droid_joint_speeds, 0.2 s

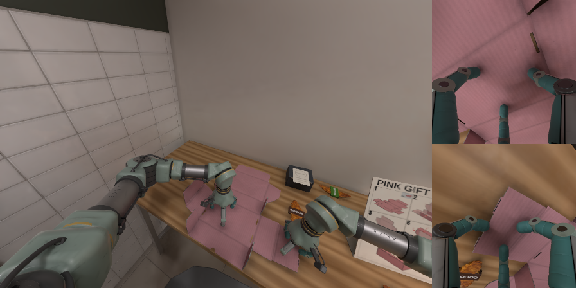R joints 71 37 -90 108 -134 90 143, 451 -126 818, 2 14 -99, 13 98 14, 49, tips 0 -35 134, 27 16 133, -27 15 133. L joints 73 34 -90 98 -136 98 117, 490 157 817, 0 -1 -100, 13 99 0, 92, tips 0 54 146, 48 -26 146, -46 -26 146. Torso joints 371. Base. Camera 106 32 1428, 79 32 -52, 38 -93 0

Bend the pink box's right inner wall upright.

[0.12, -0.06, 0.12, 0.09, 0.08, 0.11, 0.08, 0.75, 0.000, 0.005, 0.001, 0.000, 0.000, 0.000, 0.000, 0.000, 0.000, 0.00, 0.00, 0.00, 0.00, 0.00, 0.00, 0.00, 0.35, 0.000, 0.000, 0.000, -0.004, -0.004, 0.005, 0.000, 0.000, 0.000, 0.000, 0.000, 0.000, 0.00]
